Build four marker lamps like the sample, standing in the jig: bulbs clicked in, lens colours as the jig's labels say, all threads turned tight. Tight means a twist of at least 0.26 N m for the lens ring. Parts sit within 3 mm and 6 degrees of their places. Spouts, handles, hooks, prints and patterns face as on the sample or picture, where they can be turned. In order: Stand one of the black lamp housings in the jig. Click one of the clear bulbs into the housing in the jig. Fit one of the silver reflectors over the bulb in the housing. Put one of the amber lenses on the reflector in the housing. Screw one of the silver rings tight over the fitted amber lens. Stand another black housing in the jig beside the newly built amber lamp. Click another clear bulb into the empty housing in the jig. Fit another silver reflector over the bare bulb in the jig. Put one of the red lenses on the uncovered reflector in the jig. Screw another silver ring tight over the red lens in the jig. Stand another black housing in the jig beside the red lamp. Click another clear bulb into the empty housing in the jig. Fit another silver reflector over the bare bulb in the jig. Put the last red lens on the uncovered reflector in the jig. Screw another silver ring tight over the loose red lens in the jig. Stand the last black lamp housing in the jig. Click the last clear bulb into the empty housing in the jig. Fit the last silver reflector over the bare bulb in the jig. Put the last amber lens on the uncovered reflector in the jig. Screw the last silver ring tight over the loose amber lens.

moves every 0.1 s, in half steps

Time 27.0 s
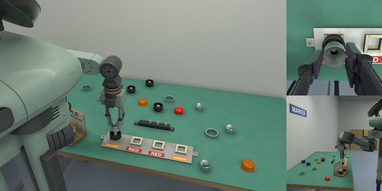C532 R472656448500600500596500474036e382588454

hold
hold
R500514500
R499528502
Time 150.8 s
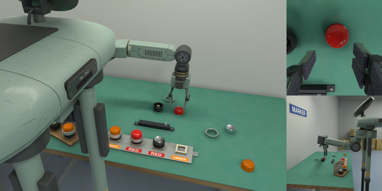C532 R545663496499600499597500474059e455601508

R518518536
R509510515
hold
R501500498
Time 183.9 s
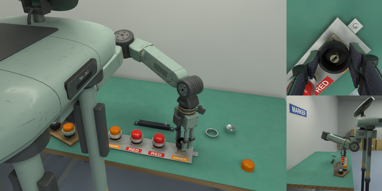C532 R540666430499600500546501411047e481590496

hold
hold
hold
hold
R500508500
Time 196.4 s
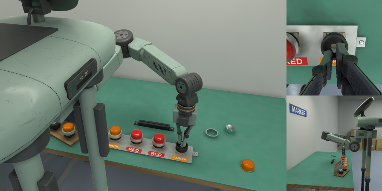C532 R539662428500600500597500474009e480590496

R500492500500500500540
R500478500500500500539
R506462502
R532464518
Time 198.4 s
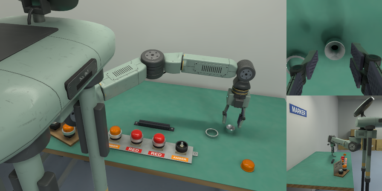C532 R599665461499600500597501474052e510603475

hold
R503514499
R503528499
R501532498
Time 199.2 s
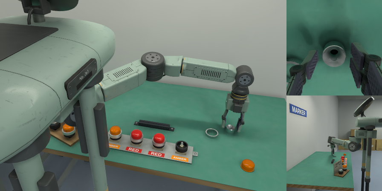C532 R600671461500600500597500474052e510606475

hold
R500500500500500500476
hold
hold
hold
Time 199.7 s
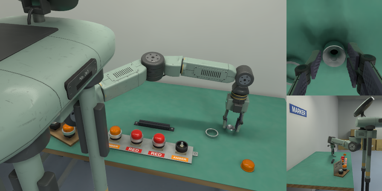C532 R600671461500600500597500474038e510606475

hold
hold
hold
hold
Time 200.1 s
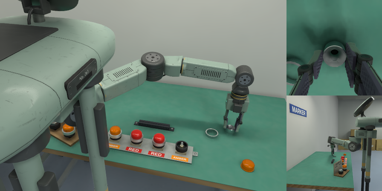C532 R600671461500600500597500474036e510606475

R500496500
R500478500
R497458497
R476446485
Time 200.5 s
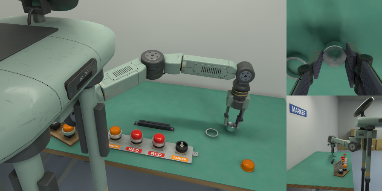C532 R599665461500600500597500474036e510604475

R448450474
R423462461
R407474452e438472554
R402484448e443480548
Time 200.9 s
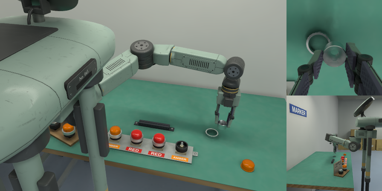C532 R583658453501600501597499474036e500597484

R401488447
R401488447
R400488449
R400488449
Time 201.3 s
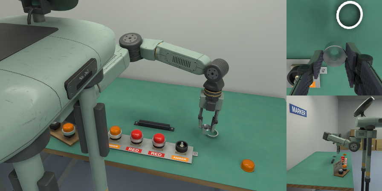C532 R563655442501600501597499474036e489592491

R401490447
R402492448
R410498451
R429508462
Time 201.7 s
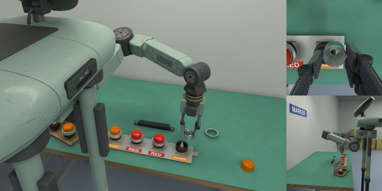C532 R544654432501600501597500474036e480587495

R452518475
R475516487
hold
hold
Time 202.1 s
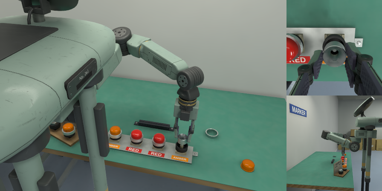C532 R540657430500600500597500474036e479587496

hold
R500514500
R500528500
R500534500
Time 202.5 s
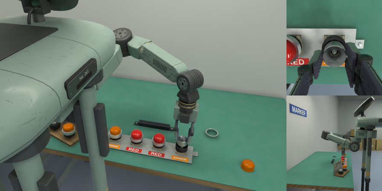C532 R540660430500600500597500474036e479588496

R500530500e505520504
R498524499
R498520499
R500510500
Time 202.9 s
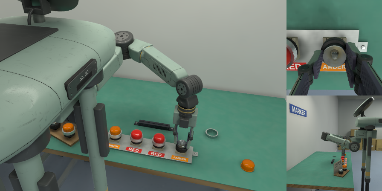C532 R540665430500600500597500474036e480591497

hold
hold
R500500500500500500523
hold
hold
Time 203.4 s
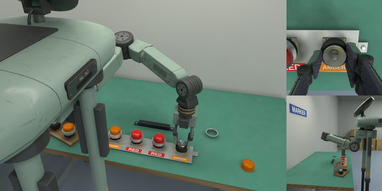C532 R540665430500600500597500474041e480591497

hold
hold
hold
R500496500
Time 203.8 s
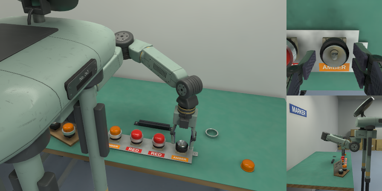C532 R540665430500600500597500474059e480591497

R500480500
R505464498
R530464491
R559474479
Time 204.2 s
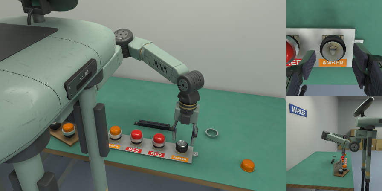C532 R542660429500600500597500474059e481589495

R583490472
R594500468
R596506467
R599506466
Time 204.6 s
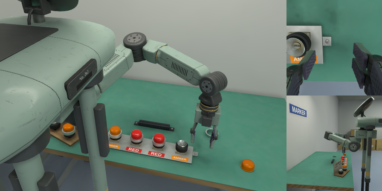C532 R560659423499600500597501474059e496590486

R598508467
R598508467
R598508467
R598508467
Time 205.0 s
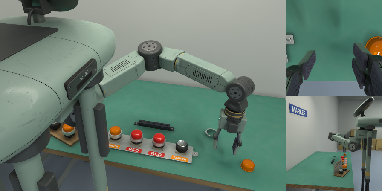C532 R580660416499600500597501474059e510594472

R594510468
R586514471
R566520478
R545522486
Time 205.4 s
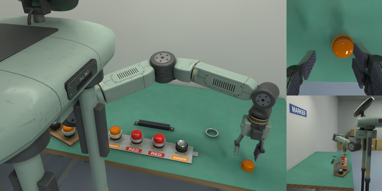C532 R597663410499600500597501474059e520599457

R525516493
R510506498
hold
hold
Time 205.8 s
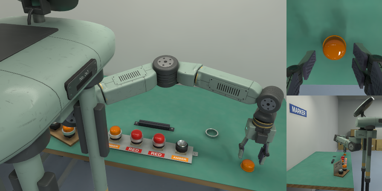C532 R600665409500600500597501474059e522601454

R500522500
R501542498
R500548500
R500534500
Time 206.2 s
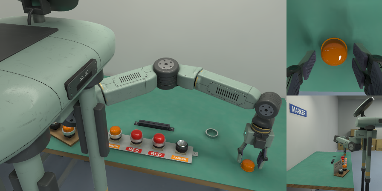C532 R600671409500600500597500474059e522604454

R500520500
hold
hold
hold
R500498500500500500478
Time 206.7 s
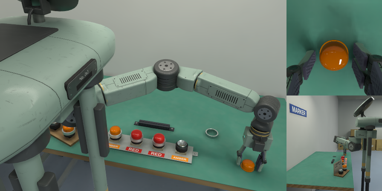C532 R600674409500600500597500474059e522605454

hold
hold
hold
hold
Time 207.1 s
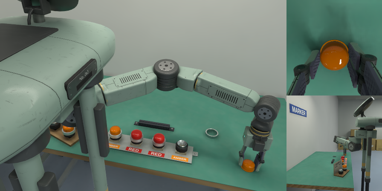C532 R600673409500600500597500474044e522605454

hold
hold
R500500500500500500493
R500490500
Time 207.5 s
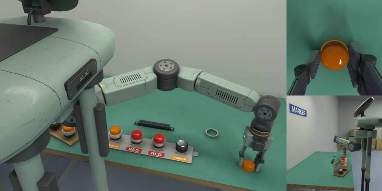C532 R600673409500600500597500474043e522605454

R500470500500500500504
R485452505
R462448514
R433454524
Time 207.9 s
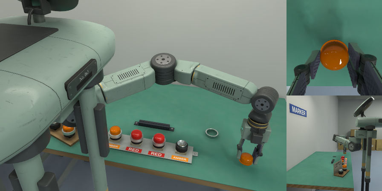C532 R595664411501600501597500474043e520600458

R413468531e449470580
R404480533e440478586
R401486534
R399488534
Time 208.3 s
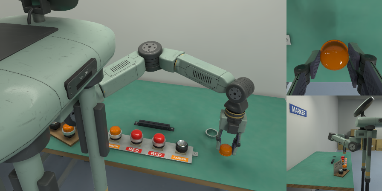C532 R576660417501600500597499474043e508595474

R399488534
R401488534
R399488534
R402490533
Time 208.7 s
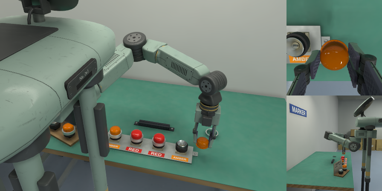C532 R555658424501600500597499474043e494590487

R404494531
R419504529
R441516521
R468518510e478512517
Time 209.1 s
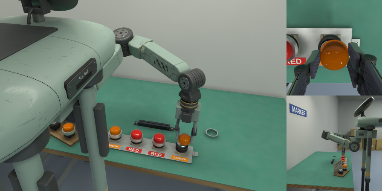C532 R541659429500600500597500474043e480587495

R486510503
hold
hold
hold
R502510501
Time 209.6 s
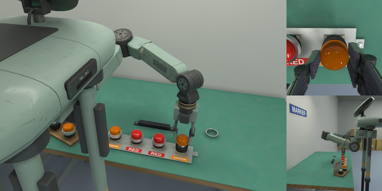C532 R540660429500600500597500474043e480589496

R500518500
R500522500
R500518500
hold
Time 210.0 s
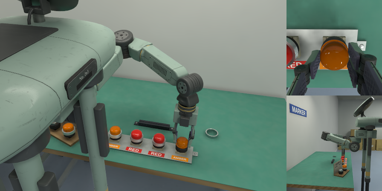C532 R540663430500600500597500474043e480590496

R500504500
hold
hold
R500500500
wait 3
R500500500500500500526
hold
